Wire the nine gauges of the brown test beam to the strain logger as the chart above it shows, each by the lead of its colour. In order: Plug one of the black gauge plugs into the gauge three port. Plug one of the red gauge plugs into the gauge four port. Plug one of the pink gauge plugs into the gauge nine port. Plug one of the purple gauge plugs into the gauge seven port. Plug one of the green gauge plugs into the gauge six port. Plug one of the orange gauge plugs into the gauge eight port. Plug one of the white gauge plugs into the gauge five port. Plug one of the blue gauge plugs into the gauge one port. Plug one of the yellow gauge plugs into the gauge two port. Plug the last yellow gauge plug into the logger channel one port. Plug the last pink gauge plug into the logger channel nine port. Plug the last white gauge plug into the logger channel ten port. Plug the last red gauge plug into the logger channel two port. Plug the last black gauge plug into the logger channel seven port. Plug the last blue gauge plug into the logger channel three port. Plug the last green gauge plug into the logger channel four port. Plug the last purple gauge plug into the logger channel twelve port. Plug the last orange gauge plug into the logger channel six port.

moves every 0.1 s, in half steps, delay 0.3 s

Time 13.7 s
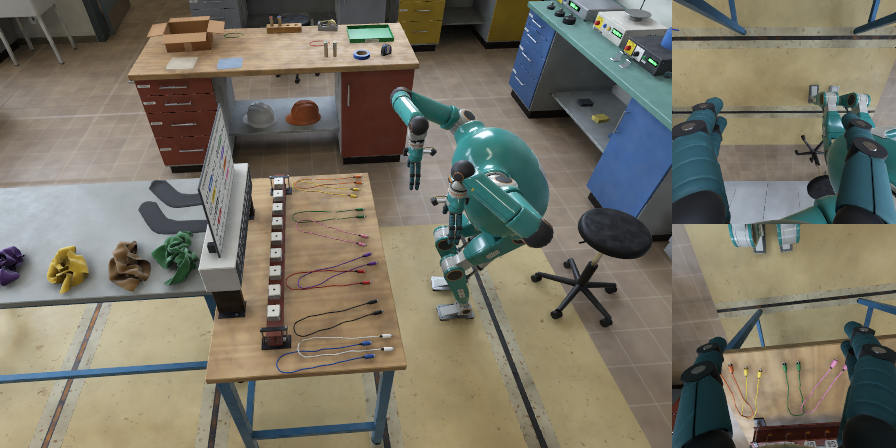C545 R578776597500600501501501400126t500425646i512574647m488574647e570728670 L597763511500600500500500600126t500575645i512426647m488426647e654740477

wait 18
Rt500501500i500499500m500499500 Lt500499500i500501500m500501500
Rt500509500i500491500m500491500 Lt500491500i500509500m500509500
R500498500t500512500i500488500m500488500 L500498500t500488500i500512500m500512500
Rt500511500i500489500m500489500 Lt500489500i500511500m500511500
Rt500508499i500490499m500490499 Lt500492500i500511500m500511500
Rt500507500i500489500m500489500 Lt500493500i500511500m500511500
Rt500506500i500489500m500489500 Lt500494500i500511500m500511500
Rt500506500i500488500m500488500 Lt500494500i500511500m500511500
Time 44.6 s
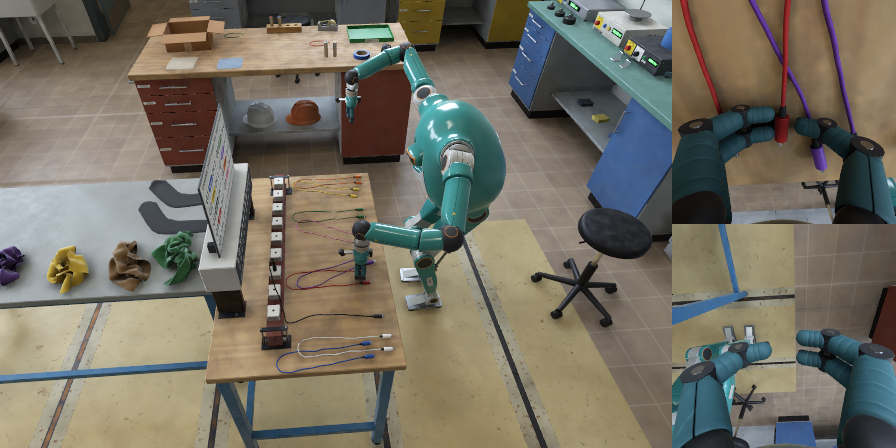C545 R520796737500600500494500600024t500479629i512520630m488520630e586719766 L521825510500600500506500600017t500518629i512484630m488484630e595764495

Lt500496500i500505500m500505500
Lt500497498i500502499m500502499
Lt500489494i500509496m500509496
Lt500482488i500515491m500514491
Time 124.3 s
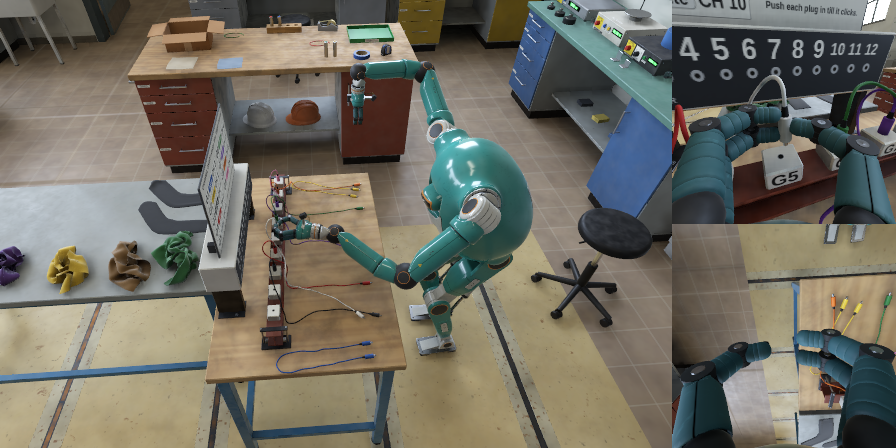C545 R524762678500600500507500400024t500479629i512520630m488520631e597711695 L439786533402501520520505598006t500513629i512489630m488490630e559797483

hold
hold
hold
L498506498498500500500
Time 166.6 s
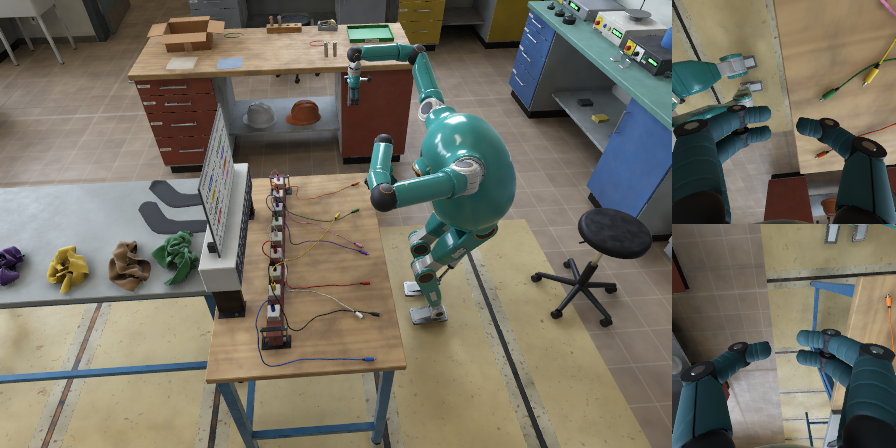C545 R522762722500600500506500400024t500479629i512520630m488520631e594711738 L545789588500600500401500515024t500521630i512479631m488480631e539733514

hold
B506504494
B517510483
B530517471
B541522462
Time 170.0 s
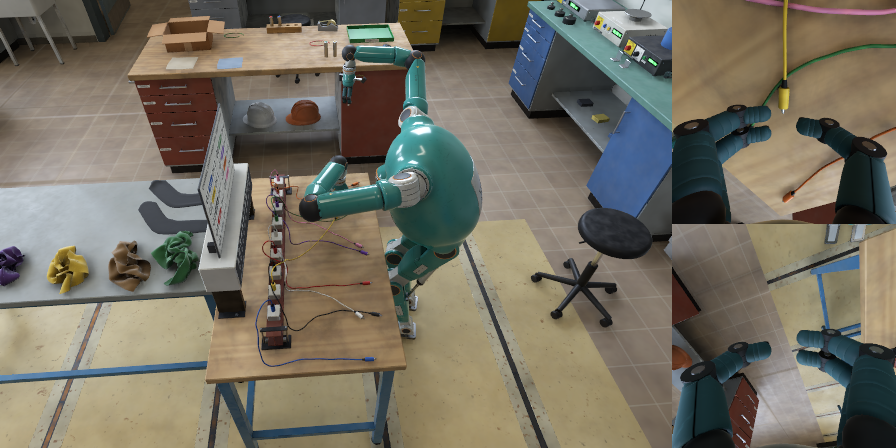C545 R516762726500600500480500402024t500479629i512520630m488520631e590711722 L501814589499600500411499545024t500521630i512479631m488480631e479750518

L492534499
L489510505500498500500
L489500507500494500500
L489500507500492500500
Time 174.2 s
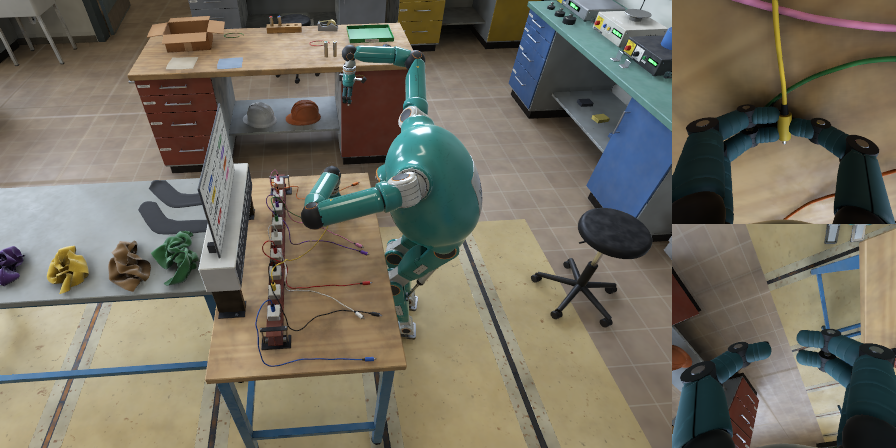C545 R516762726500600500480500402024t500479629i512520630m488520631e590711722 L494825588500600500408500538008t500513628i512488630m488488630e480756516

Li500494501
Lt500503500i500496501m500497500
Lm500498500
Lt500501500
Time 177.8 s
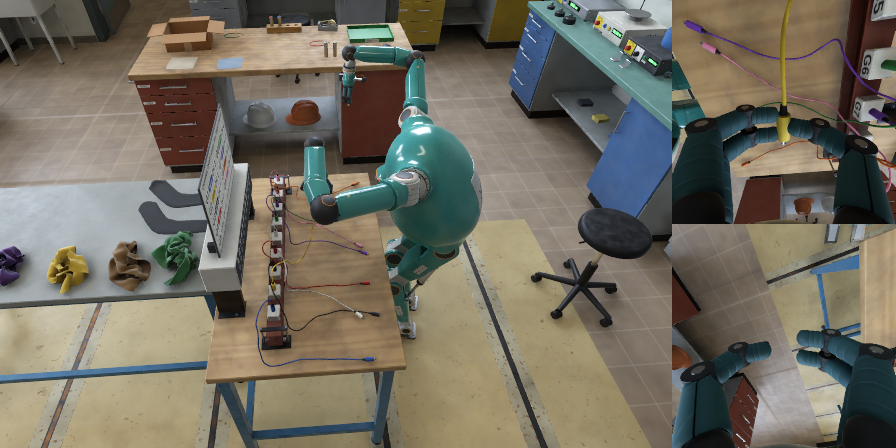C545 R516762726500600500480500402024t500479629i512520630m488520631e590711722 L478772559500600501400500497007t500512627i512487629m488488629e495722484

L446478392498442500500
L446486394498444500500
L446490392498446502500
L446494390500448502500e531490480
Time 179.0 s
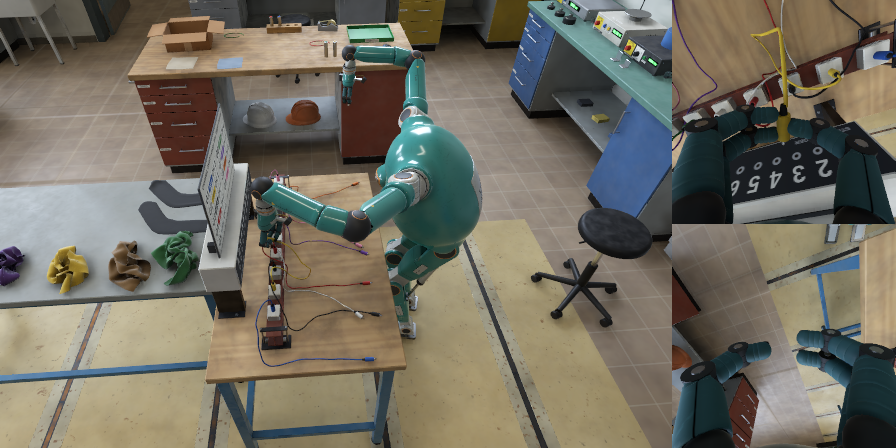C545 R516762726500600500480500402024t500479629i512520630m488520631e590711722 L441765488499600501478501402007t500512627i512487629m488488629e511722469

L474548482
L486530496
hold
hold
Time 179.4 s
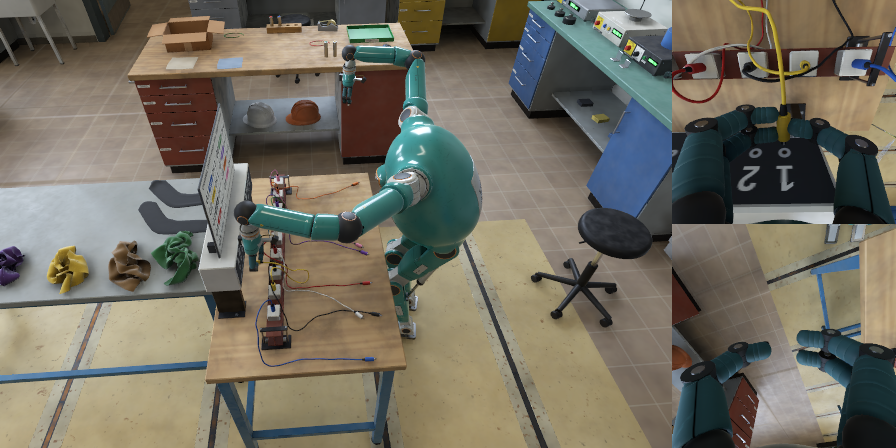C545 R516762726500600500480500402024t500479629i512520630m488520631e590711722 L432774476499600501501501400007t500512627i512487629m488488629e506726471

hold
hold
L492500501
L488498502
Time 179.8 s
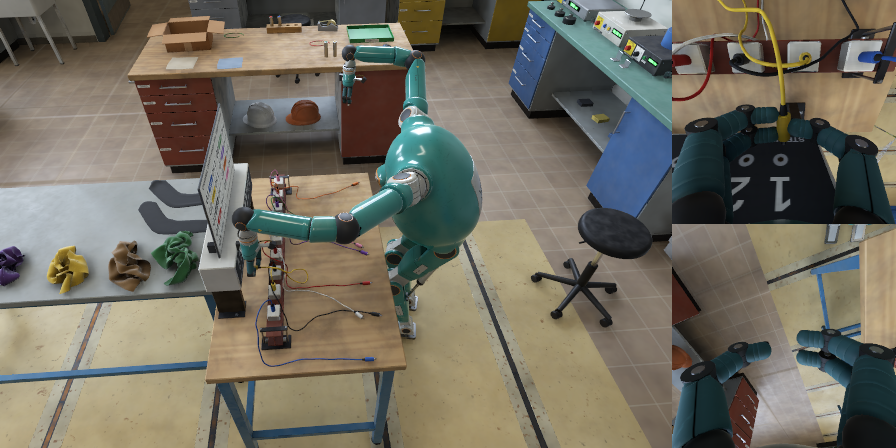C545 R516762726500600500480500402024t500479629i512520630m488520631e590711722 L430778476499600500501500400007t500512627i512487629m488488629e505727472

L485498506500500498500
L485498504
L486498502e484496516
L486498500
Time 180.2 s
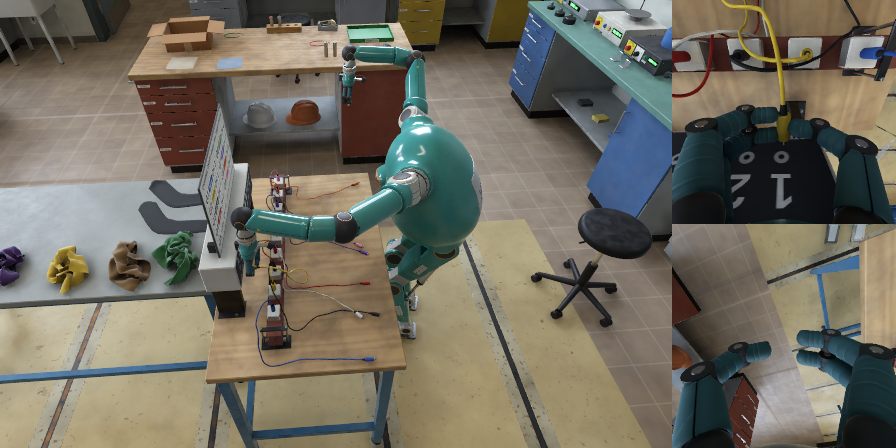C545 R516762726500600500480500402024t500479629i512520630m488520631e590711722 L429777476499600500501500400007t500512627i512487629m488488629e502728474

L486500500
L488502498
L490500501
L490500501
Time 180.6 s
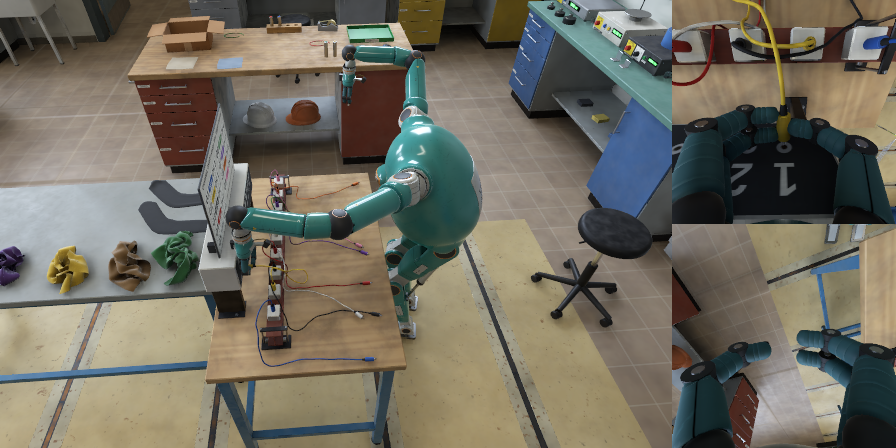C545 R516762726500600500480500402024t500479629i512520630m488520631e590711722 L425777476499600500501500400007t500512627i512487629m488488629e499728478

L490500501
hold
hold
hold
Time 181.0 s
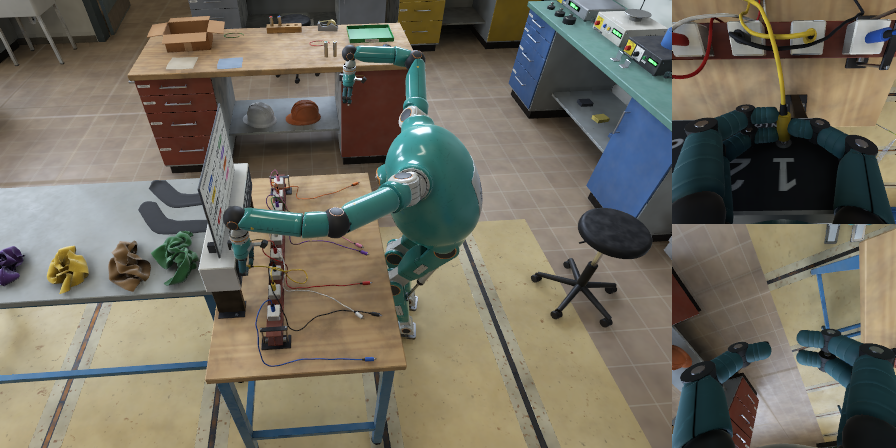C545 R516762726500600500480500402024t500479629i512520630m488520631e590711722 L424777476500600500501500400007t500512627i512487629m488488629e498728479

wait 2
L490500503500498500500
L488500502
L488502502
L488502500500504502500
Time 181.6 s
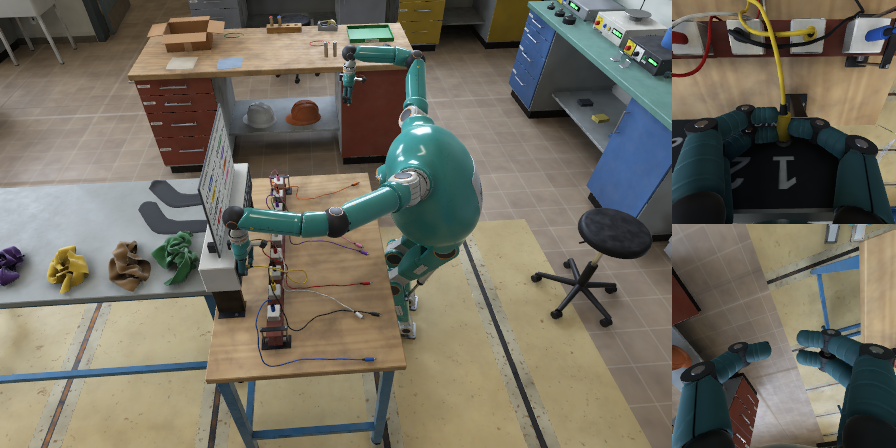C545 R516762726500600500480500402024t500479629i512520630m488520631e590711722 L424777476500600500501500400007t500512627i512487629m488488629e498728479

L486502500500510502500
L488502498500514500500
L488500498500516500500
L488500500500512500500
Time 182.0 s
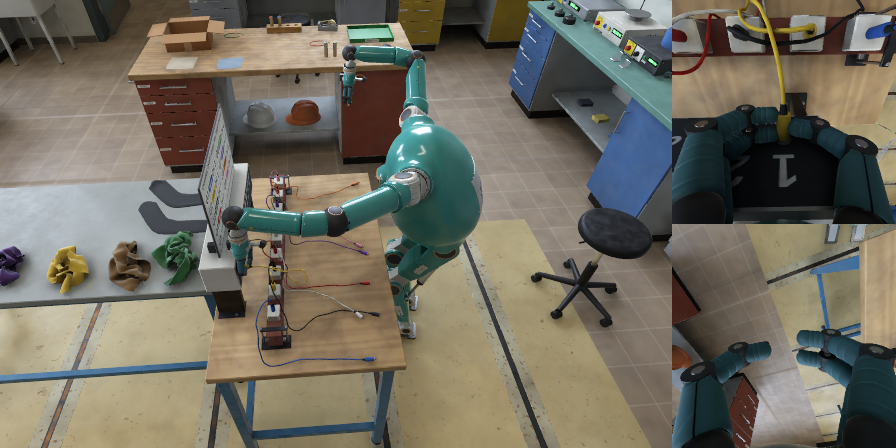C545 R516762726500600500480500402024t500479629i512520630m488520631e590711722 L423777476499600500498500400007t500512627i512487629m488488629e496728481

L486500502
hold
L486502502
hold
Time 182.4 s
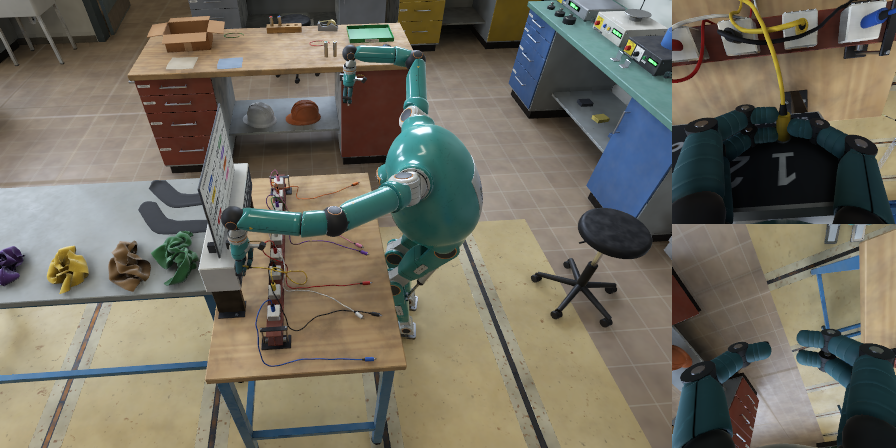C545 R516762726500600500480500402024t500479629i512520630m488520631e590711722 L423777475499600500492500400007t500511627i512487629m488488630e496729481

L486502502500506498500
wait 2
L498502502500502498500t500487492i500512494m500512494
L502500502500504498500t500496497i500504498m500505498
L499500504501506496500t500501500i500499500m500499500
L499500504t500502500i500498500m500498500
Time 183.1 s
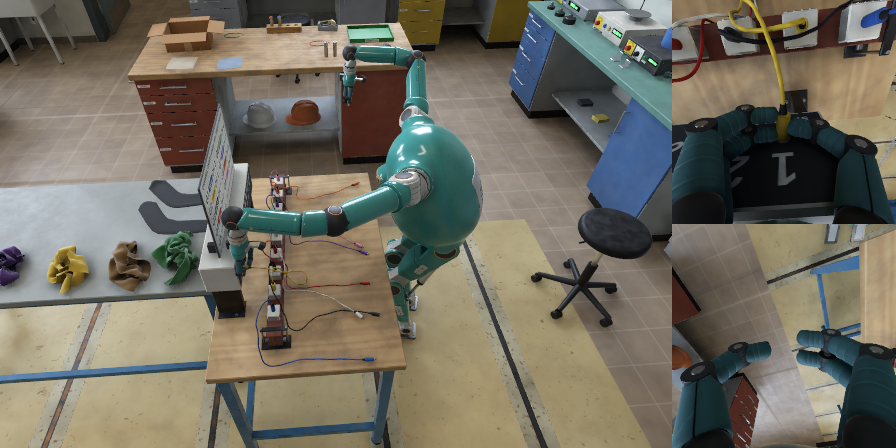C545 R516762726500600500480500402024t500479629i512520630m488520631e590711722 L423777475498600500492500400007t500511628i512487629m488488630e497728480

Lt500503500i500497500m500497500
Lt500504500i500497500m500496500
Lt500507501i500494500m500494500
Lt500508501i500496500
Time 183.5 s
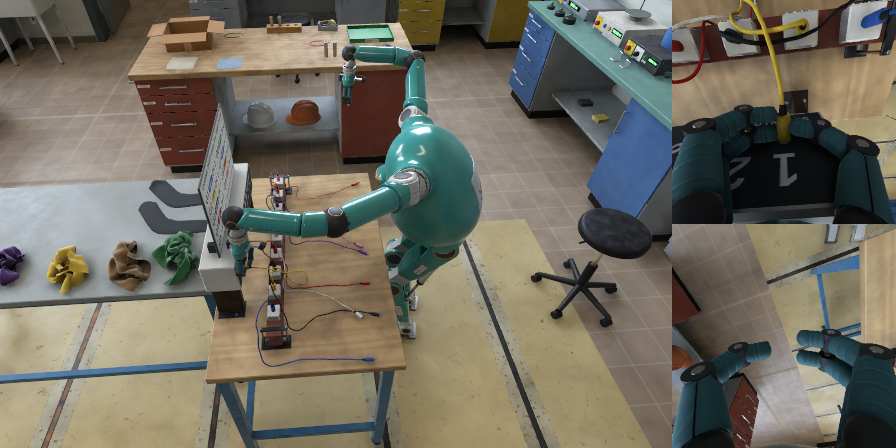C545 R516762726500600500480500402024t500479629i512520630m488520631e590711722 L423777476499600500491500400011t500514628i512484630m488486630e497728480

Lt500508501i500498500
R499502496 L498496500t500506501
R499508474500494500500 L502474500t500504501
R501514446500488500500 L508446503
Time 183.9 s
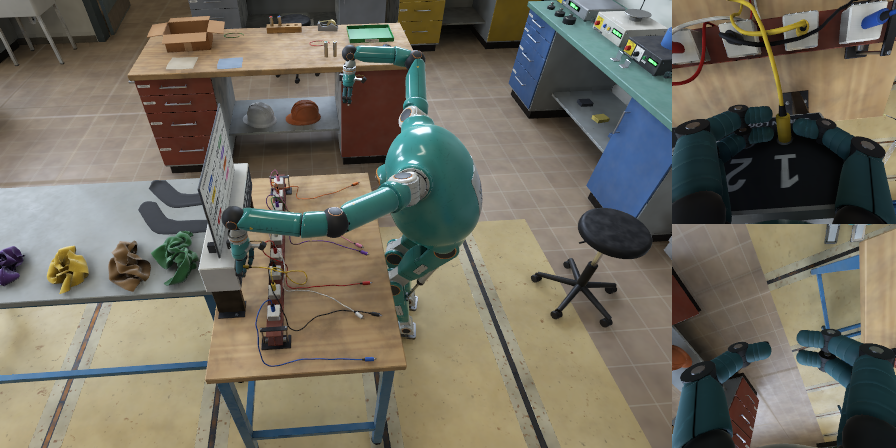C545 R516762726500600500480500402024t500479629i512520630m488520631e590711722 L423777476499600500491500400023t500520629i512480630m488481630e497728480

R503520416500480500500 L524420505t500501501
R504524396500472500500 L543410508500504500500t500499501
R505526388500466500500 L569430513500506500500t500497500
R505528386498462500500 L592462518500508498500
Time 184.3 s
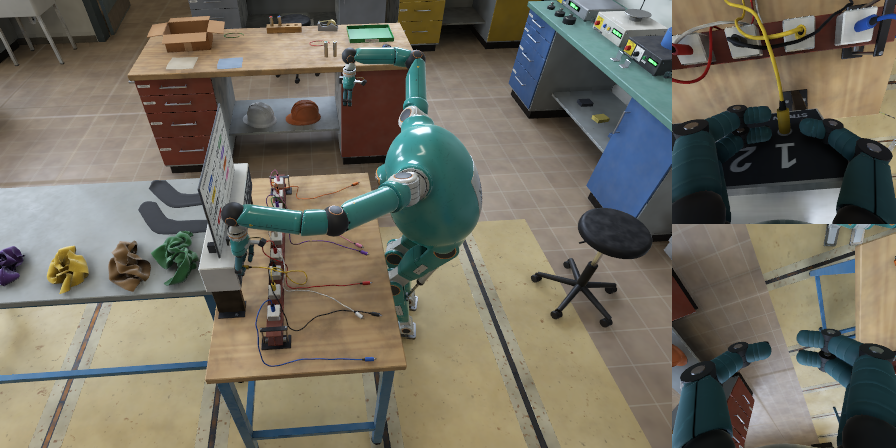C545 R516764717500600500486500401024t500479629i512520630m488520631e591710722 L424769476499600500490500400028t500525630i512480630m488480630e499724479

R505530384498456500500 L606486522502512498500t500497499
R505528386498454500500 L608502522502512498500
R505528388498452500500 L600508523503510496500
R503528387498448500500e389578499 L588506522503506496500
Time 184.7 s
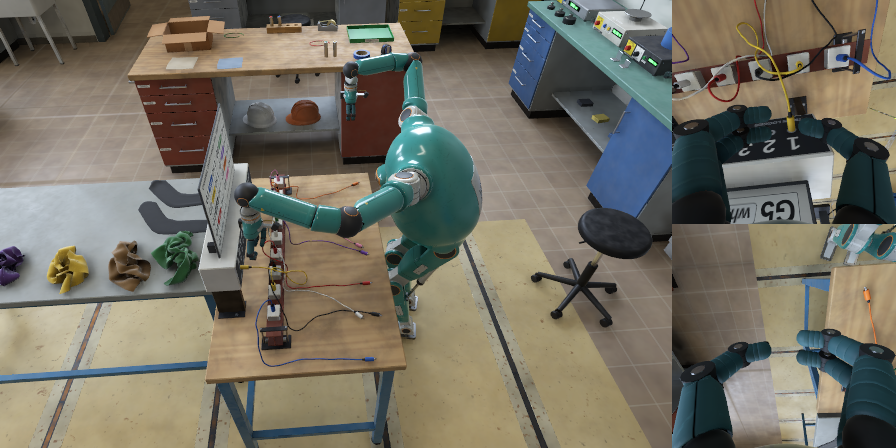C545 R517769695500600500509500400024t500479629i512520630m488520631e586715724 L438757479499600499486499401026t500523630i512480630m488480630e509720470

R503528387500446500500e377568482 L570504517
R505528388500444500500 L553504511
R507528390500442498500e375544451 L529504506
R506526394500442498500e385520440
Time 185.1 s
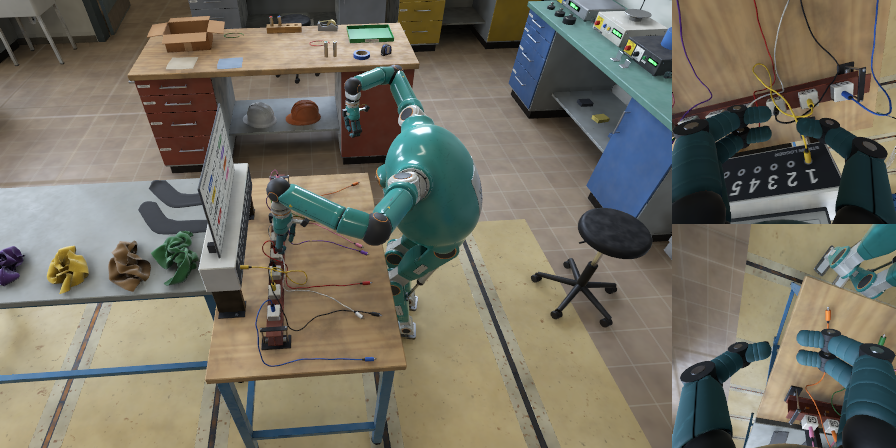C545 R518776667500600500551500414024t500479629i512520630m488520631e558735725 L462757484499600500479499402024t500521629i512480630m488480630e532716459

R504524398498440500500e400504436 L500500500
R505524402498440500500e407510427
R504524408500442500500e415504424
R504522410498442500500e426498420
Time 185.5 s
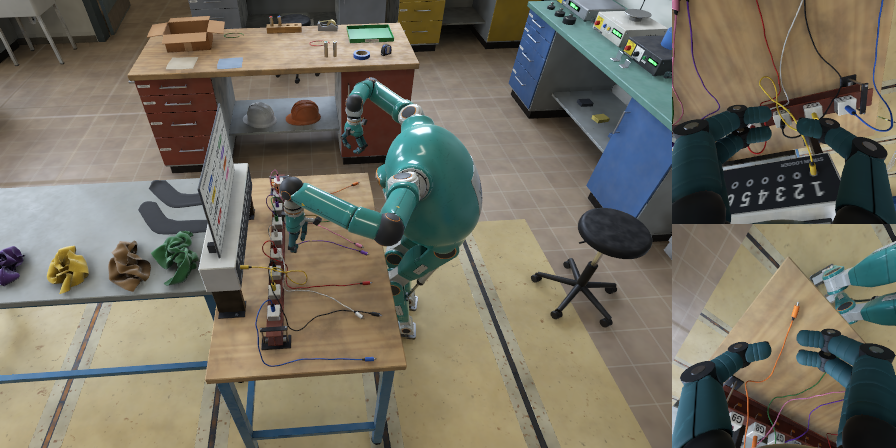C545 R520782643500600501583500444024t500479629i512520630m488520631e532741712 L468758486500600500479500402024t500521629i512480630m488480630e535715459

R503522414498442500500e436510421
R505522416498442500500
R505524418500442502500
R504524426500442502500
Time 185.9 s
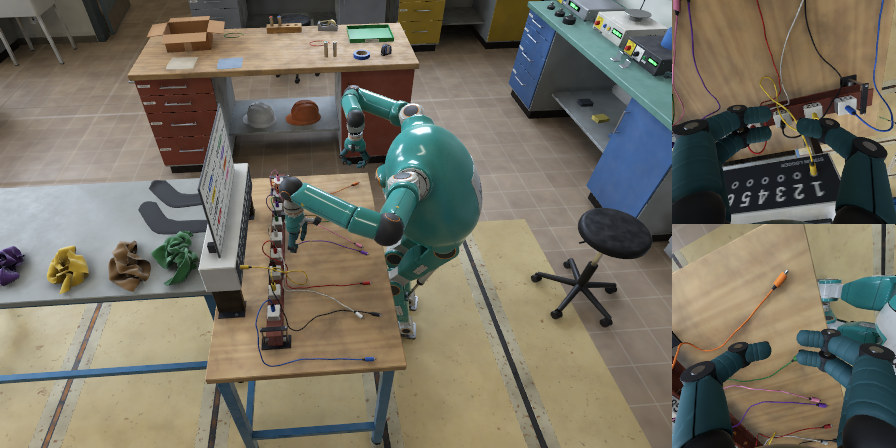C545 R521787623501600501599500487024t500479629i512520630m488520631e515742694 L468758486500600500479500402024t500521629i512480630m488480630e535715459

R504526436498446500500
R503528448498454500500
R501532464500468500500
R501532478500482500500
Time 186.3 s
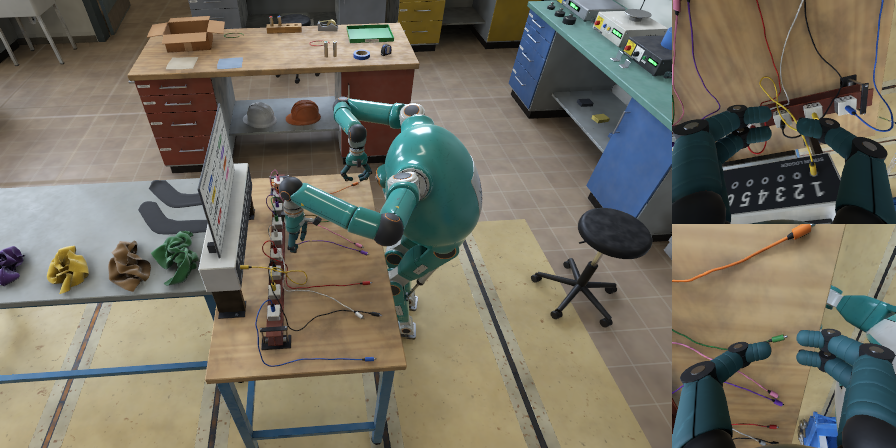C545 R521792607500600501597500526024t500479629i512520630m488520631e507746679 L468758486500600500479500402024t500521629i512480630m488480630e535715459

R502522488
hold
hold
hold
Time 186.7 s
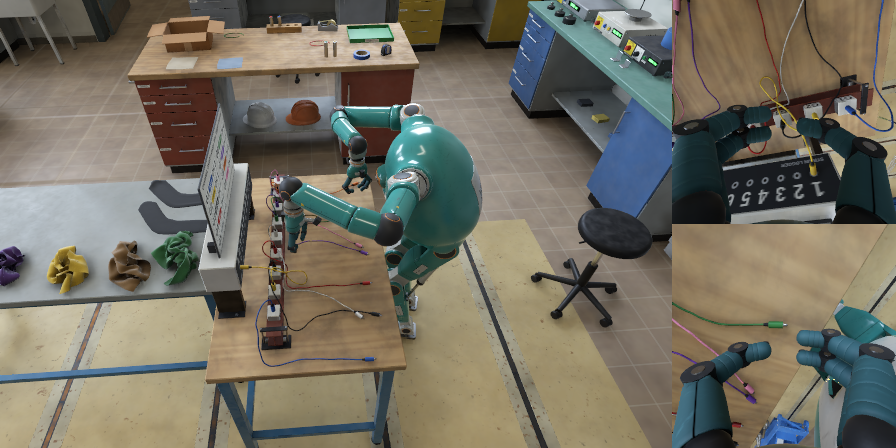C545 R522799598501600501586499551024t500479629i512520630m488520631e504751670 L468758486500600500479500402024t500521629i512480630m488480630e535715459

hold
B500501503
B500504513
B500508528
B500513542
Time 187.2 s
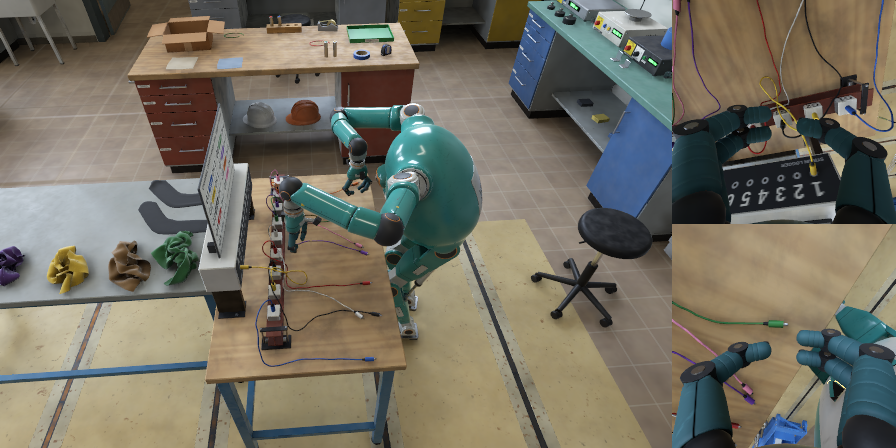C545 R522800598500600500586499551024t500479629i512520630m488520631e504751669 L468758485500600500479500402024t500521629i512480630m488480630e535715458

B500516553
B499518561
B499520568
B499522571
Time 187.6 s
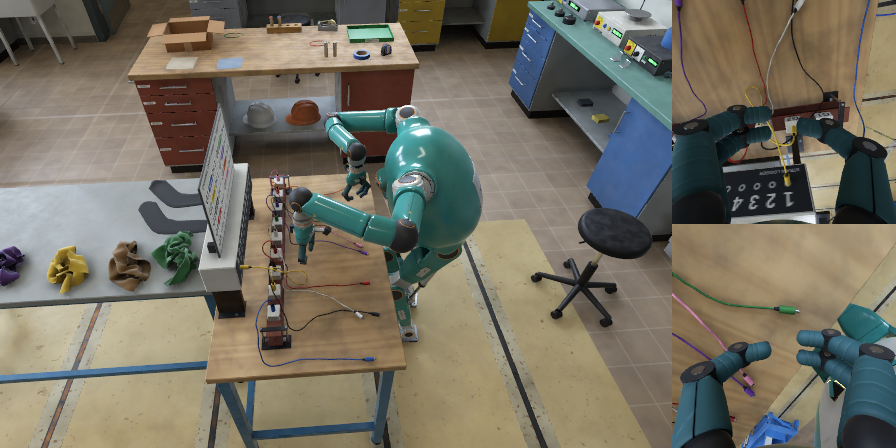C545 R520800585500600500580499561024t500479629i512520630m488520631e494751654 L480758466500600500491500400024t500521629i512480630m488480630e550715448

B499522571
B499520568
B500518561
B500516553
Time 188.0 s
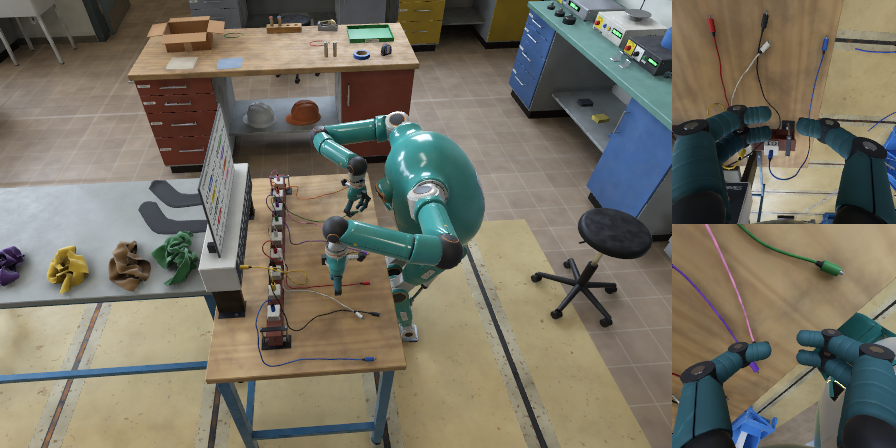C545 R521800561500600501565499576024t500479629i512520630m488520631e480751623 L507758437500600500513500401024t500521629i512480630m488480630e580715434

B500512542
L500500500 B500508528
R500500502498500500500 B500504514
hold
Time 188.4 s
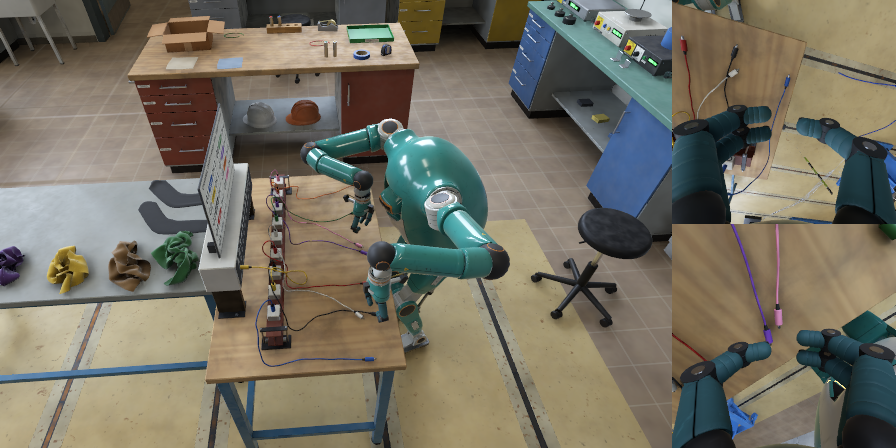C545 R525800543500600501551499586024t500479629i512520630m488520631e474751597 L532758418500600501529501404024t500521629i512480630m488480630e604715427

hold
hold
R500500500
hold
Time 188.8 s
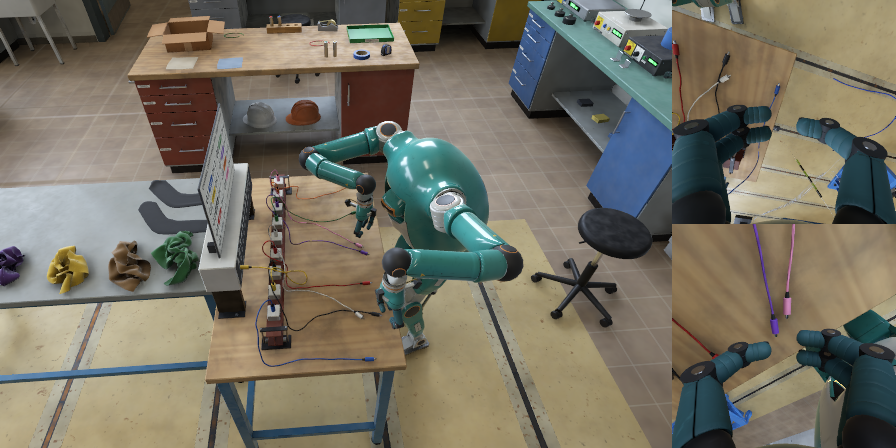C545 R526800541500600500549500587024t500479629i512520630m488520631e474751594 L536758416500600500531500405024t500521629i512480630m488480630e608715427

hold
R500502502
R495516507
R490534515500502500500
R487550519500504500500
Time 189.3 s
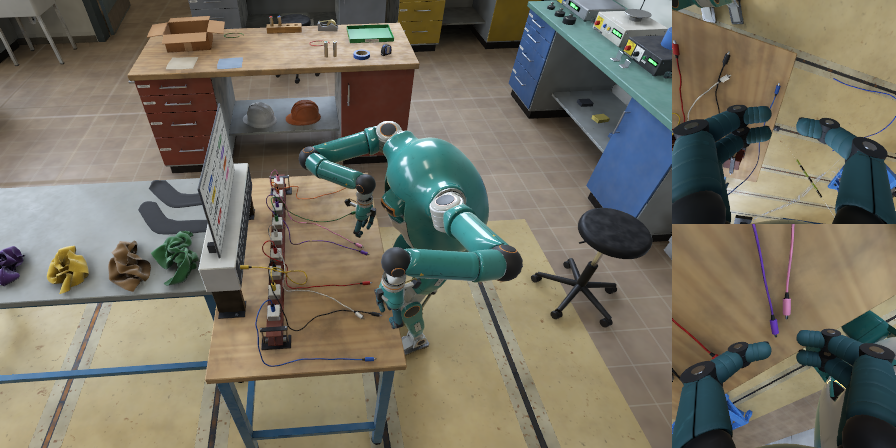C545 R526800541500600500549500587024t500479629i512520630m488520631e474751594 L536758416500600500531500405024t500521629i512480630m488480630e608715427

R487562520500504500500
R490568515500504502500
R495568509498506502500
R497556504
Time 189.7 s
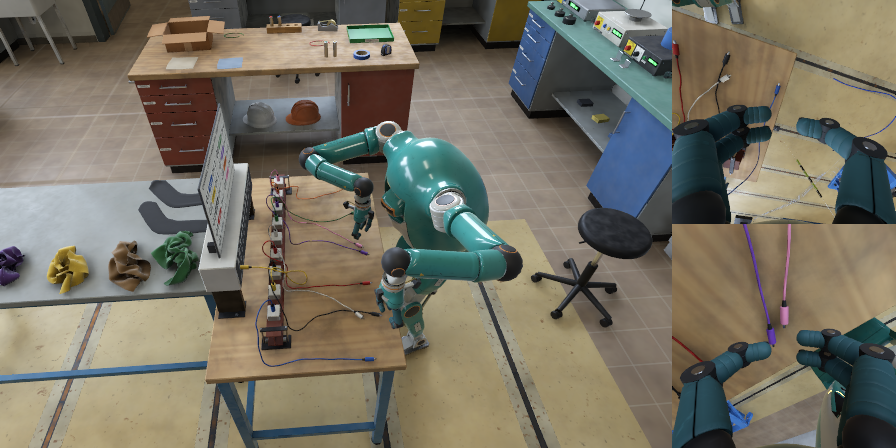C545 R524808544500600500551500586024t500479629i512520630m488520631e474758600 L536758416500600500531500405024t500521629i512480630m488480630e608715427

R498540502500502500500
R500528500
R502522500
R500512500
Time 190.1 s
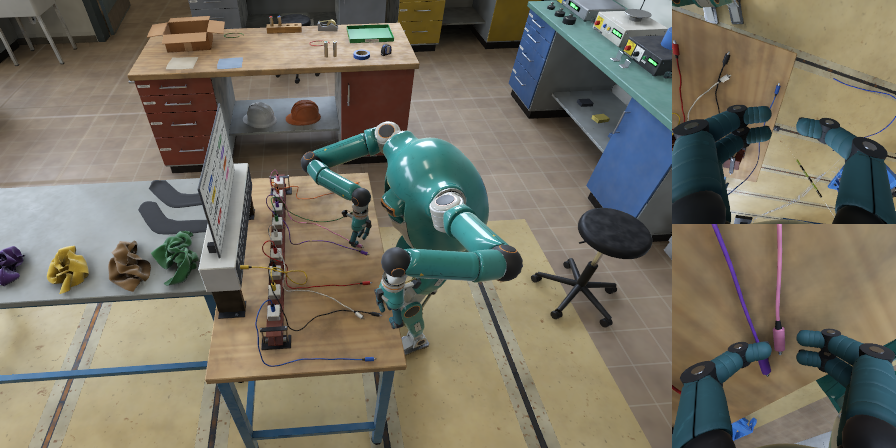C545 R522822546500600500553500585024t500479629i512520630m488520631e475765604 L536758416500600500531500405024t500521629i512480630m488480630e608715427

R500504500
R502504500
R502506500
hold
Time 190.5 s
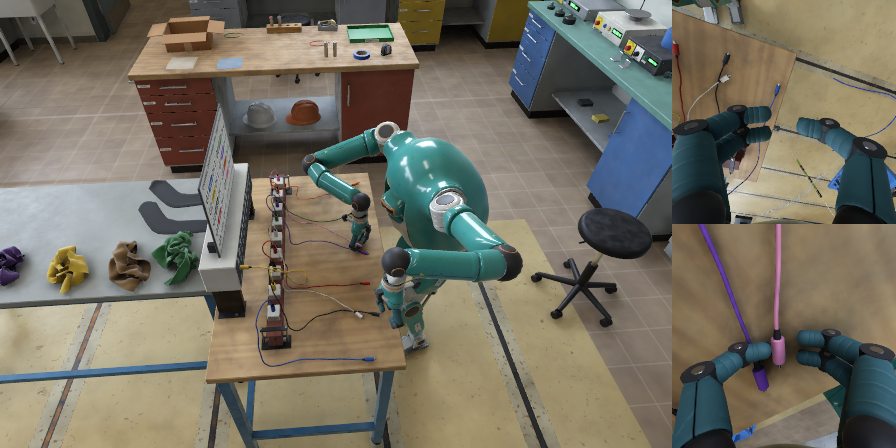C545 R522826546500600500553500585024t500479629i512520630m488520631e476767604 L536758416500600500531500405024t500521629i512480630m488480630e608715427

hold
hold
hold
hold
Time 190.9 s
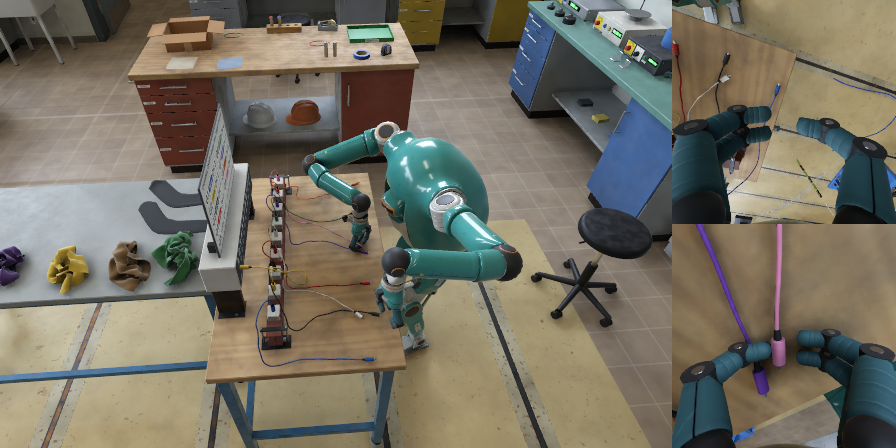C545 R523826546500600500553500585024t500479629i512520630m488520630e476767604 L536758416500600500531500405024t500521629i512480630m488480630e608715427

Rt500505500i500495500m500495500
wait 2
Rt500503500i500496500m500495500
Rt500503500i500496500m500495500
Rt500503500i500496500
